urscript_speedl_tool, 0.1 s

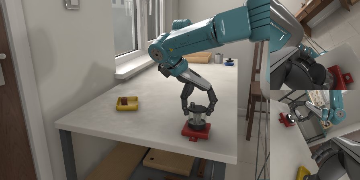R 113 200 906, -42 90 -9, -26 -21 -94, 44, tips 15 17 124, 21 76 125, 4 77 125. L 182 277 633, 0 100 1, -100 0 3, 49, tips 16 -15 124, 22 -79 125, 4 -78 125. Base. Camera 350, -1 30 95, 100 4 0

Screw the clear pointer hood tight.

speedl(in_tool([0.000, 0.000, 0.000, 0.00, 0.00, 0.00]), a=5) # right
rq_move(137) # right
set_thumb([0.000, 0.000, 0.000]) # right
set_index([0.000, 0.000, 0.000]) # right
set_middle([0.000, 0.000, 0.000]) # right
speedl(in_tool([0.000, 0.000, 0.000, 0.01, -0.01, 2.02]), a=5) # left
rq_move(165) # left
set_thumb([0.000, 0.000, 0.000]) # left
set_index([0.000, 0.000, 0.000]) # left
set_middle([0.000, 0.000, 0.000]) # left
set_base([0.000, 0.000, 0.00])
